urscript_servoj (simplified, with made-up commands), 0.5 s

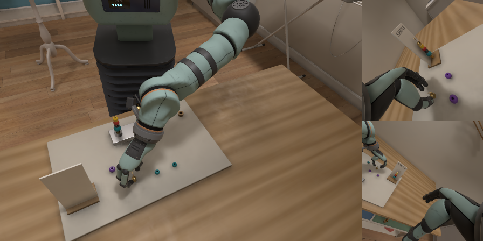R joints 94 105 -61 127 -114 86 -156, 435 -318 1134, 0 0 -100, 100 0 0, 81, tips 13 -10 103, 18 89 104, 3 90 105. L joints 94 30 -89 67 91 -47 41, 631 -11 896, 0 0 -100, -81 59 0, 23, tips 13 -21 104, 20 -57 105, 5 -57 105. Torso joints 230. Camera 895 31 1401, -63 14 -76, 13 99 8
right: servoj([1.6441, 1.8384, -1.0673, 2.2085, -1.9964, 1.5074, -2.7274])
right: rq_move(0)
right: set_thumb([0.013, -0.010, 0.103])
right: set_index([0.018, 0.089, 0.104])
right: set_middle([0.003, 0.090, 0.105])
left: servoj([1.6341, 0.5311, -1.5556, 1.1729, 1.5842, -0.8133, 0.7116])
left: rq_move(181)
left: set_thumb([0.013, -0.021, 0.104])
left: set_index([0.020, -0.057, 0.105])
left: set_middle([0.005, -0.057, 0.105])
set_torso([0.230])

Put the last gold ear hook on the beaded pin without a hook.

left: servoj([1.5981, 0.5080, -1.5627, 1.1487, 1.5420, -0.7801, 0.7098])
left: rq_move(215)
left: set_thumb([0.013, -0.027, 0.104])
left: set_index([0.020, -0.053, 0.105])
left: set_middle([0.005, -0.051, 0.105])
